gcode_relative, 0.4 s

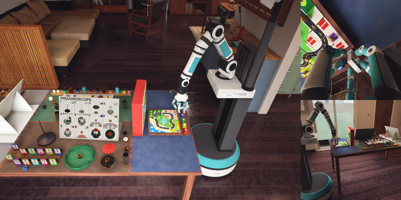R 425 161 836, -1 2 -100, -100 2 1, 50, tips 0 -30 146, 30 -9 146, 21 28 146, -20 27 146, -29 -10 146. Base. Camera 714 1437 1880, -3 -80 -60, -100 2 2

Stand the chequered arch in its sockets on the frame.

G91 G1 X-0.5 Y-3.6 Z24.7 A-0.1 B0.1 C-0.5 S53.8
M100 (thumb) 0.0 -5.4 -0.4
M100 (index) 3.7 -2.0 0.0
M100 (middle) -0.3 0.9 -0.1
M100 (ring) -0.7 1.9 -0.1
M100 (little) -4.0 -1.2 0.5
